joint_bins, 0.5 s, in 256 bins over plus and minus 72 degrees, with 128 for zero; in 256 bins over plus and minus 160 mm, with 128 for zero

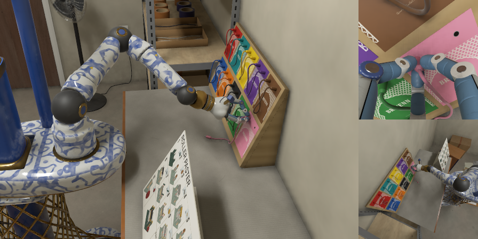R joints -63 67 -66 115 -11 -34 -136, 719 84 172, 90 -7 -42, -41 -41 -81, 7, tips 0 -11 145, 10 6 146, -11 5 146. Torso joints 585. Base. Camera 327 -1026 963, 10 81 -57, 99 -12 -1

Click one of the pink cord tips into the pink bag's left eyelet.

128 128 128 128 128 128 128 0 128 128 128 128 128 128 128 128 128 128 128 128 128
